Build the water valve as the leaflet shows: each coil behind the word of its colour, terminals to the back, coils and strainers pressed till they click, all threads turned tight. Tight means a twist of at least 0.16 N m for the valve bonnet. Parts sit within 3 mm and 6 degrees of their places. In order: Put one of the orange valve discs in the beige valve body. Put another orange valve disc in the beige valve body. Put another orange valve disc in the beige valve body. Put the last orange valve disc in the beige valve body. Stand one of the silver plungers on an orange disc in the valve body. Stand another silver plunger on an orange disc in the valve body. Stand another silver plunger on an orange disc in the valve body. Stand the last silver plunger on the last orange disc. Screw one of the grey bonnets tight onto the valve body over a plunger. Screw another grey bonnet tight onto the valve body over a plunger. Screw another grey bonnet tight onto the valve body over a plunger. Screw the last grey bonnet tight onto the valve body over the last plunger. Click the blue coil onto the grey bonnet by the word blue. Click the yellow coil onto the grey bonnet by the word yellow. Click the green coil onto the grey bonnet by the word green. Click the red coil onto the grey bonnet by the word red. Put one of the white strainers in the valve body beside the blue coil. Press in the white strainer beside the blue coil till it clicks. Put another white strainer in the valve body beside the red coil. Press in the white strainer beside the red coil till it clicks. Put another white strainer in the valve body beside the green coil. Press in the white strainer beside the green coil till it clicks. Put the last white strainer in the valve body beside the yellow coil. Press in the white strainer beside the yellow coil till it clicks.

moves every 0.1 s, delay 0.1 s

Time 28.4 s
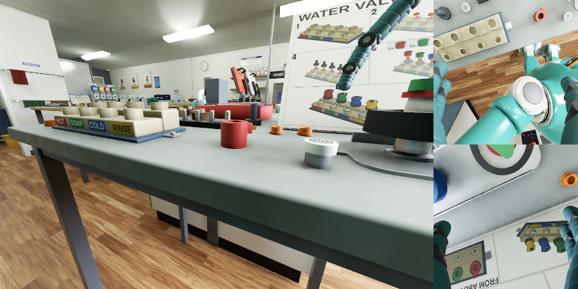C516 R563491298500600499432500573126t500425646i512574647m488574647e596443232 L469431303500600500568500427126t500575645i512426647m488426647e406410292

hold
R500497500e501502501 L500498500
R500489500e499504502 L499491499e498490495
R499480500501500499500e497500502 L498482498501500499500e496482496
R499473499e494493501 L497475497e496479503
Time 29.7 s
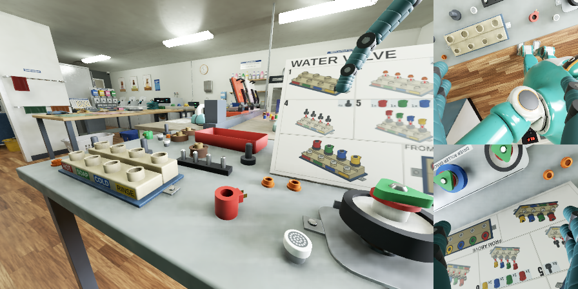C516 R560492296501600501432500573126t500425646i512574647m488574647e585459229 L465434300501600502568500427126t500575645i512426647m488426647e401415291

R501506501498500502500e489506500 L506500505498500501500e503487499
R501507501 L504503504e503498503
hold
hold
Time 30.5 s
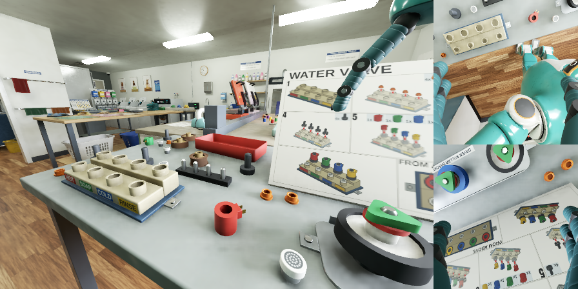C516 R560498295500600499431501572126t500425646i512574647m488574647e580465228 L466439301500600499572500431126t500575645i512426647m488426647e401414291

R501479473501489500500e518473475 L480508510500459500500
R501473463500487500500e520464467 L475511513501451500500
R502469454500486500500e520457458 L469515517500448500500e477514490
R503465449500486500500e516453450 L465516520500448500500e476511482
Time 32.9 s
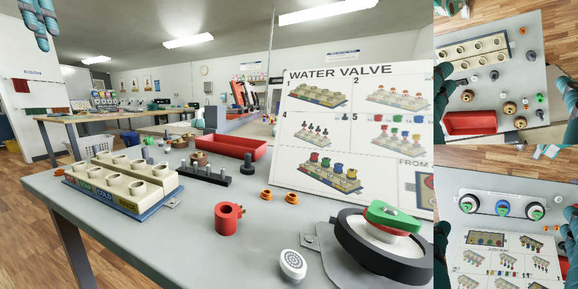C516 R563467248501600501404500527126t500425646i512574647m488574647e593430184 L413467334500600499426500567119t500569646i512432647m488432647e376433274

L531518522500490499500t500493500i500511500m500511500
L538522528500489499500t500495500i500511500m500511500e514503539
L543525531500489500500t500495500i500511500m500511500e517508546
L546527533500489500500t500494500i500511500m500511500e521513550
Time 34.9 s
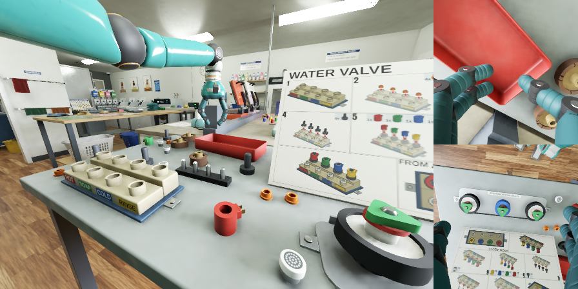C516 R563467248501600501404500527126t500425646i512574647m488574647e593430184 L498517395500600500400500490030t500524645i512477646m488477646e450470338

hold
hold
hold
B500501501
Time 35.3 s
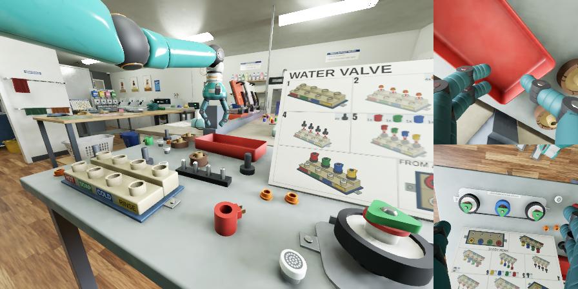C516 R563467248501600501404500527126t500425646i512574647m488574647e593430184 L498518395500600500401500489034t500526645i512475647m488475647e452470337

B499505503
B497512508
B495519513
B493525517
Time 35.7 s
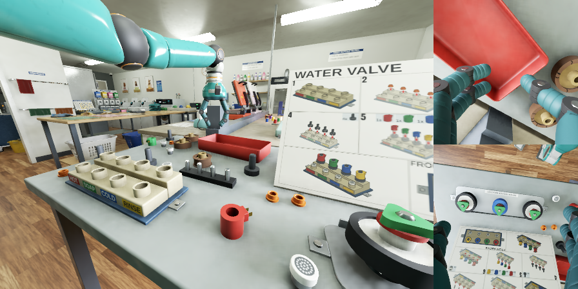C516 R563467248500600501404500527126t500425646i512574647m488574647e594430183 L498518395500600501401500489034t500526645i512475647m488475647e452470337

B492529520
B492532523
B491533523
B491531522
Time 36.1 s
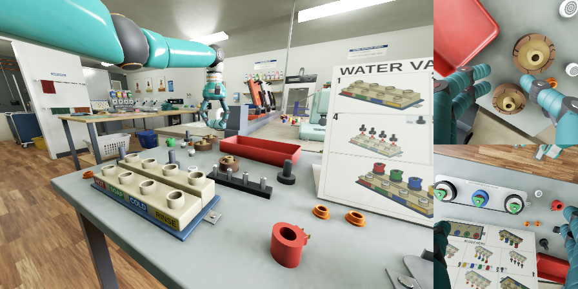C516 R563467248500600501404500527126t500425646i512574647m488574647e595430181 L498518395500600500401500489034t500526645i512475647m488475647e454470337

B492529520
B494524517
B496519513
B497512509
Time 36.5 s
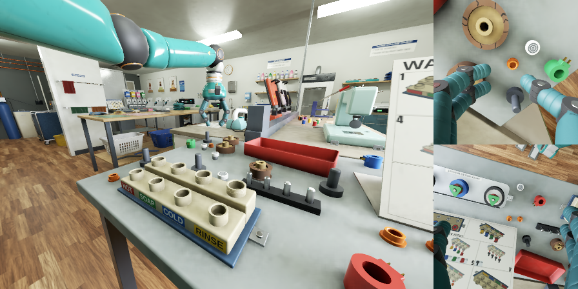C516 R562466248501600501404501527126t500425646i512574647m488574647e595430182 L498518395500600500401500489034t500526645i512475647m488475647e453470337

hold
hold
hold
hold
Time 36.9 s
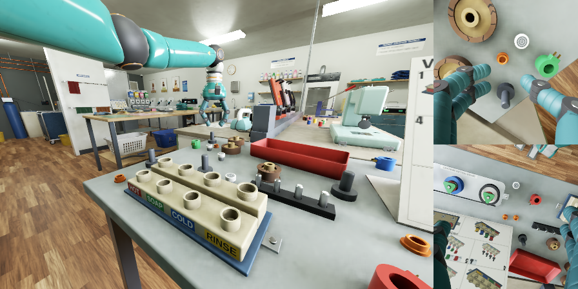C516 R563467248501600501404500527126t500425646i512574647m488574647e593430184 L498518395500600500401500489034t500526645i512475647m488475647e451470338

hold
hold
hold
hold
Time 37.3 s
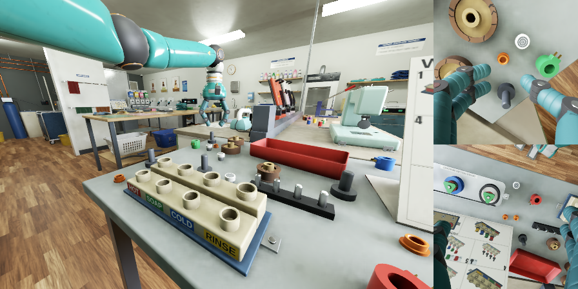C516 R563467248501600501404500527126t500425646i512574647m488574647e594430183 L498518395500600500401500489034t500526645i512475647m488475647e452470337

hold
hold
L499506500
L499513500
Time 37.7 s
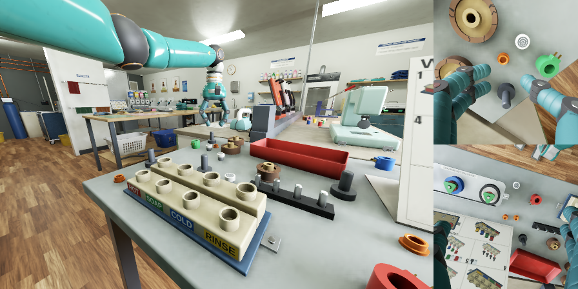C516 R563467248501600501404500527126t500425646i512574647m488574647e593430183 L498518395500600500401500489034t500526645i512475647m488475647e452470337

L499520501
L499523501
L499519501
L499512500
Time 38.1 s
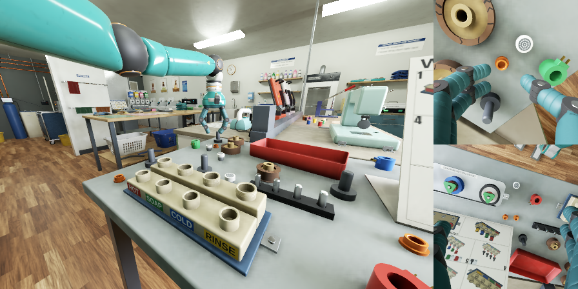C516 R563467248500600501404500527126t500425646i512574647m488574647e593430184 L498525396500600500401500489034t500526645i512475647m488475647e451474338

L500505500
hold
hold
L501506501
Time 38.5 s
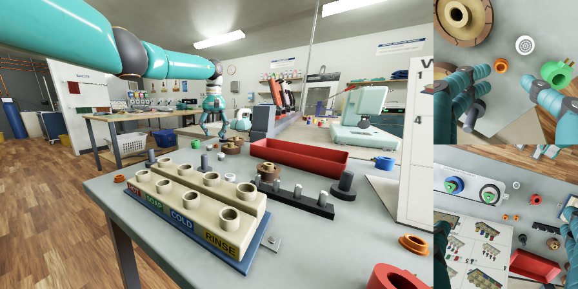C516 R563467248501600501404500527126t500425646i512574647m488574647e593430184 L498529396500600500401500489034t500526645i512475647m488475647e450475338

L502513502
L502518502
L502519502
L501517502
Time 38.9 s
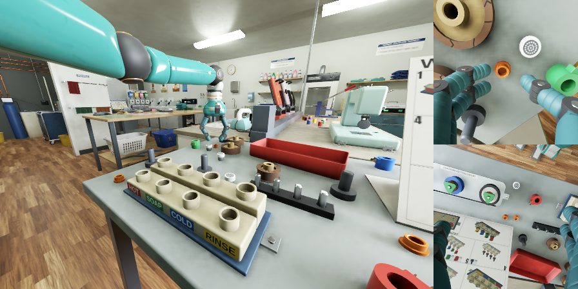C516 R563467248500600501404500527126t500425646i512574647m488574647e593430183 L499534396500600500401500489034t500526645i512475647m488475647e452477337

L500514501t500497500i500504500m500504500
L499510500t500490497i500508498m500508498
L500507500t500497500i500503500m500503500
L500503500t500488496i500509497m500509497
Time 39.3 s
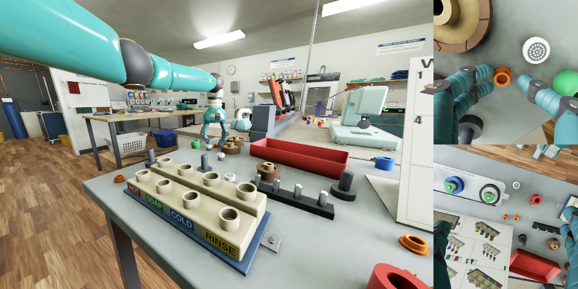C516 R563467248501600501404500527126t500425646i512574647m488574647e593430183 L499540397500600500401500489024t500520644i512480646m488480646e453480337

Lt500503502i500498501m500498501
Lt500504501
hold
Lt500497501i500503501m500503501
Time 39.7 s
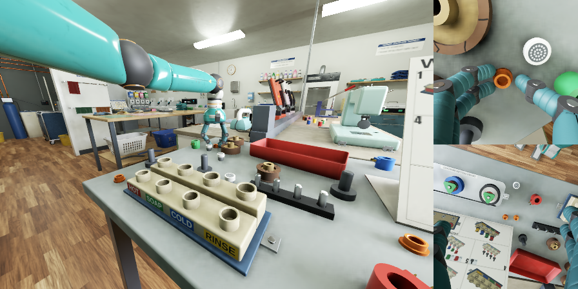C516 R563467248501600501404500527126t500425646i512574647m488574647e593430183 L499540397500600500401500489024t500521645i512480646m488480646e453481337

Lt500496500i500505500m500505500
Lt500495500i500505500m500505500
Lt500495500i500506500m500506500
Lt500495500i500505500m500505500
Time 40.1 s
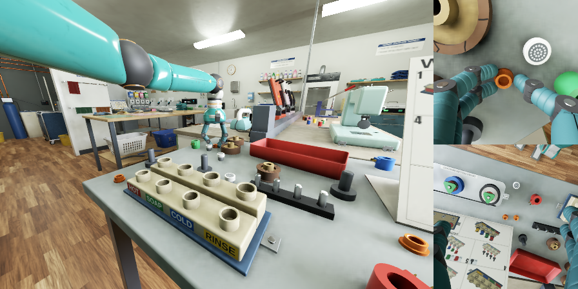C516 R563467248501600501404500527126t500425646i512574647m488574647e593430183 L499540397500600500401500489017t500517645i512484647m488484647e453481337

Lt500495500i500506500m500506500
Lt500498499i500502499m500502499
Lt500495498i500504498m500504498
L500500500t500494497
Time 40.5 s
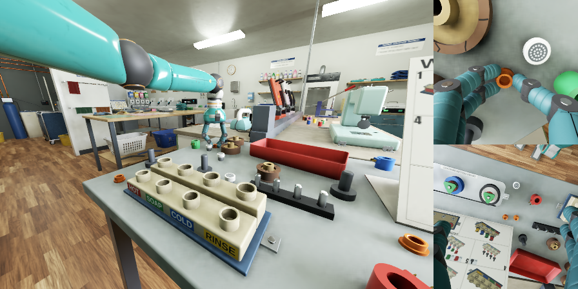C516 R563467248501600501404500527126t500425646i512574647m488574647e593430184 L499540397500600500401500489012t500516646i512487647m488486647e453481337

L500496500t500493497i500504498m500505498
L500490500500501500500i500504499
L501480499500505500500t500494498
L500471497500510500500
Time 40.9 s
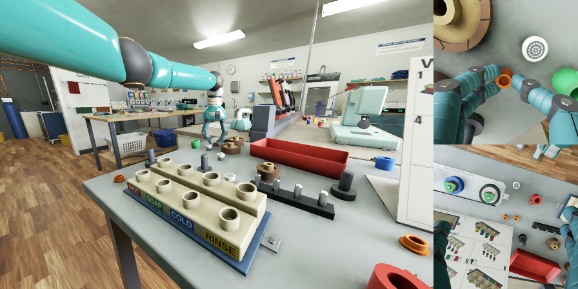C516 R563467248500600501404500527126t500425646i512574647m488574647e593430183 L499537397500600500400500491010t500514645i512487646m488487647e453480337

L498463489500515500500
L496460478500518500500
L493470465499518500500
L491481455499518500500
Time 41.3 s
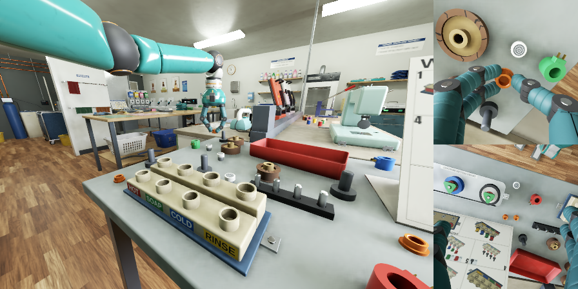C516 R563467248500600501404500527126t500425646i512574647m488574647e593430183 L497522390500600501401500514010t500514645i512487647m488487647e446473338

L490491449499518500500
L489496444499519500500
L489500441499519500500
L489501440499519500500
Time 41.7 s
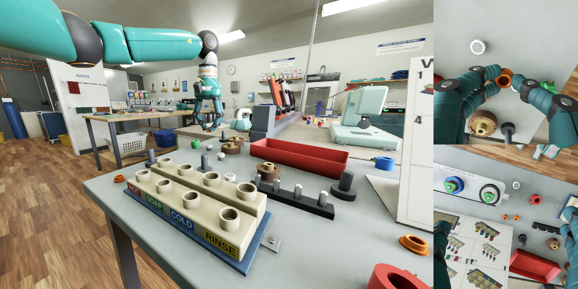C516 R563467248500600501404500527126t500425646i512574647m488574647e593430183 L493518370500600501407500537010t500514645i512487647m488487647e427470336

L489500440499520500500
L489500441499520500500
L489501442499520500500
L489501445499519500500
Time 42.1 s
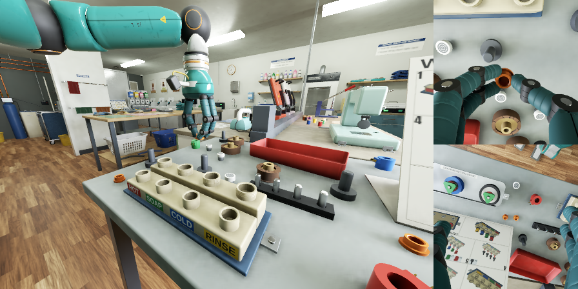C516 R563467248500600501404500527126t500425646i512574647m488574647e593430183 L488518345500600501422499563010t500514645i512487647m488487647e414465332

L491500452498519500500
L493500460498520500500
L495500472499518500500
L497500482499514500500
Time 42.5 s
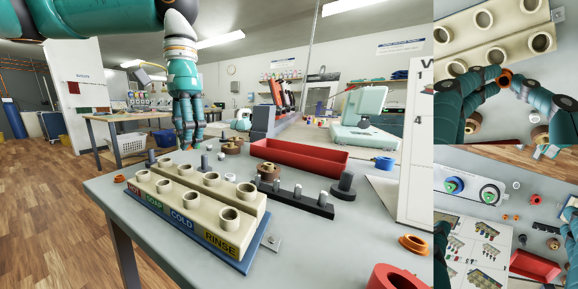C516 R563467248500600501404500527126t500425646i512574647m488574647e593430184 L483518323500600501447499585010t500514645i512487647m488487647e409461329

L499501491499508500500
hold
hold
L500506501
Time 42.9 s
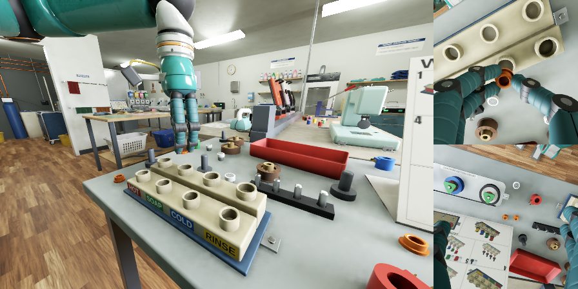C516 R563467248501600501404500527126t500425646i512574647m488574647e593430183 L482519319500600500455500589010t500514645i512487647m488487647e408460328

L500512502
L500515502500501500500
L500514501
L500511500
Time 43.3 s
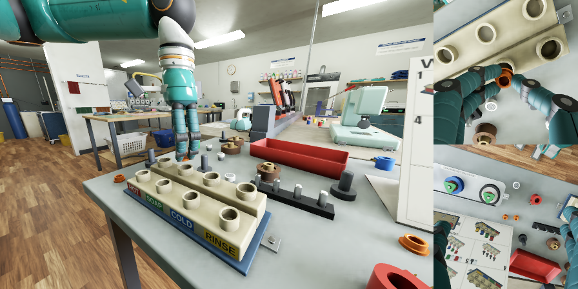C516 R563467248501600501404500527126t500425646i512574647m488574647e593430183 L482524320500600500456500590010t500514645i512487647m488487647e408462329

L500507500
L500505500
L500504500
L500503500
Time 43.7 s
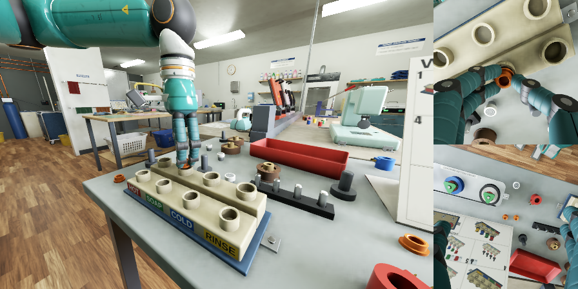C516 R563467248501600501404500527126t500425646i512574647m488574647e593430183 L482527320500600500456500590010t500514645i512487647m488487647e408463329

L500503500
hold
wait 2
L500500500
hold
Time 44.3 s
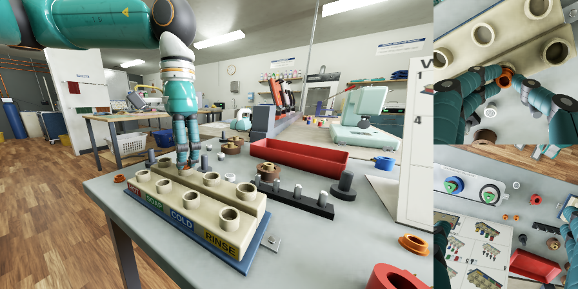C516 R563467248500600501404500527126t500425646i512574647m488574647e593430184 L483527320500600500456500590010t500514645i512487646m488487646e408464329

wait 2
Lt500497499i500502499m500503499
Lt500499500i500501500m500501500
Lt500501500i500499500m500499500
Lt500503500i500497500m500497500
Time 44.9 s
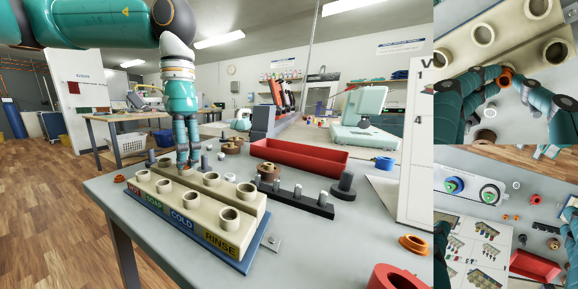C516 R563467248501600501404500527126t500425646i512574647m488574647e593430184 L482527320500600500456500590011t500515646i512487647m488487647e408464329

Lt500504500i500496500m500496500
hold
Lt500501500
Li500498500m500498500
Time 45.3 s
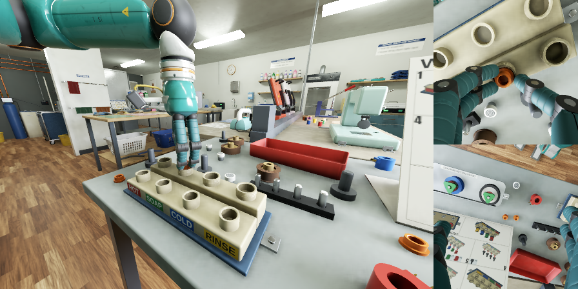C516 R563467248501600501404500527126t500425646i512574647m488574647e593430184 L482527320500600500456500590018t500519646i512484646m488484647e408464329

L500499500t500505500i500493500m500492500
L500496500t500507500i500491500m500491500
L496493501500501500500i500493500m500493500
L488490503500504500500m500497500
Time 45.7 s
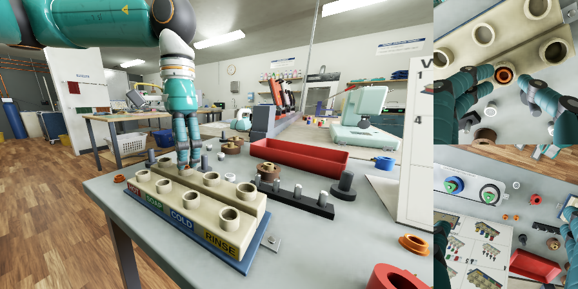C516 R563467248501600501404500527126t500425646i512574647m488574647e593430183 L482526320500600500456500590030t500524646i512477647m488476647e408463329

L477490506500508500500
L465493509500511500500
L456497510501512500500
L451499512501513500500
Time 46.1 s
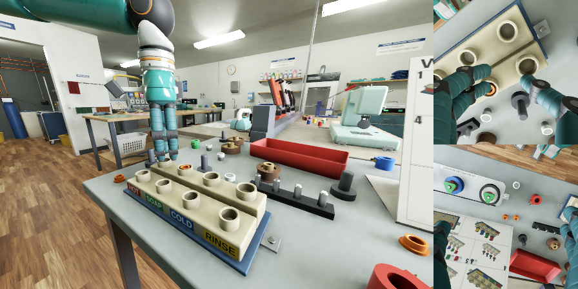C516 R563467248500600501404500527126t500425646i512574647m488574647e593430183 L471523323500600500468500595033t500526646i512475647m488475647e399452321

L450500512500514500500
L452501513500514500500
L456504512500514500500e490478467
L464508509500514501500
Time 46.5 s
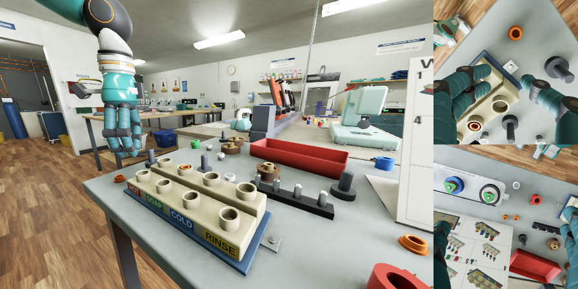C516 R563467248500600501404500527126t500425646i512574647m488574647e593430184 L449523328500600500487500599033t500526646i512475647m488475647e390431301

L475510507501512501500
L486511504501510501500
L495509501500508500500
L499505500
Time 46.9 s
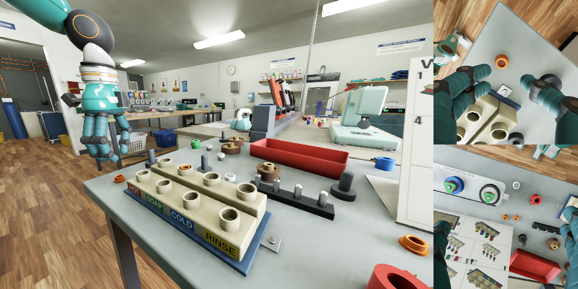C516 R563467248500600501404500527126t500425646i512574647m488574647e593430183 L440527331500600500503500600033t500526646i512475647m488475647e388429295

hold
hold
L500506499
L500513498
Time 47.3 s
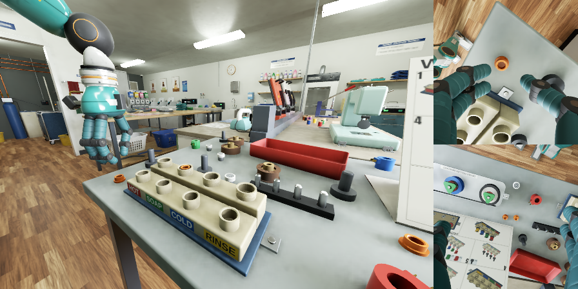C516 R563467248501600501404500527126t500425646i512574647m488574647e593430183 L440529331500600500506500600033t500526646i512475647m488475647e388429295

L500519498
L500521498
L500518499
L500514500t500497500i500503500m500504500
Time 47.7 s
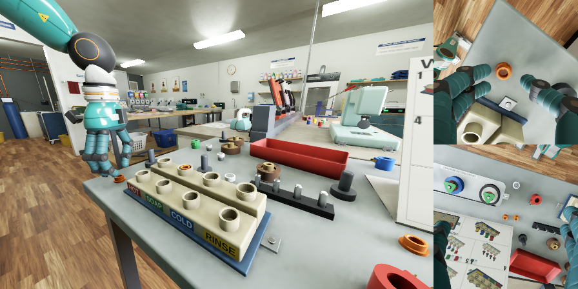C516 R563467248501600501404500527126t500425646i512574647m488574647e593430183 L440537330500600500506500600033t500526646i512475647m488475647e389431299

L500510500t500496499i500502500m500502500
L500507500t500497500i500503500m500503500
Lt500497499
Lt500500501i500500501m500501500
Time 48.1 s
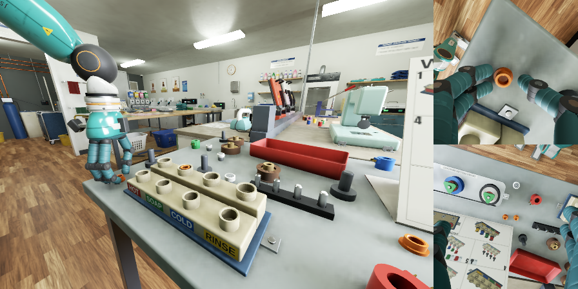C516 R563467248501600501404500527126t500425646i512574647m488574647e593430183 L440541330500600500506500600028t500523645i512477646m488477647e390433302

Lt500501500i500501500
Lt500501500
Lt500495500i500505500m500504500
Li500505500m500505500
Lt500495500i500505500m500505500
Lt500495500i500506500m500505500
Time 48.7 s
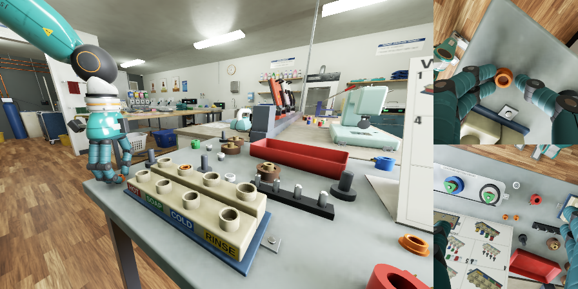C516 R563467248501600501404500527126t500425646i512574647m488574647e593430183 L440541330500600500506500600019t500518646i512482647m488482647e390434302

Lt500495500i500505500m500505500
Lt500495500i500506500m500505500
Lt500497500i500506500m500505500
Lt500498499i500502499m500501499
